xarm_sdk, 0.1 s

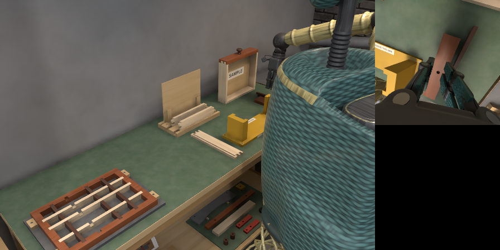R 781 -438 117, -7 19 -98, 32 -93 -20, 25. Base. Camera -533 703 876, 78 -38 -51, -45 -89 -2
arm.set_servo_cartesian([781.3, -437.8, 116.8, -168.5, 0.3, 19.2])
arm.set_gripper_position(193)
base.move(0.0, 0.0, 0.0)

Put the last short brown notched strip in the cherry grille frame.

arm.set_servo_cartesian([785.7, -476.1, 112.1, -168.1, 0.6, 16.2])
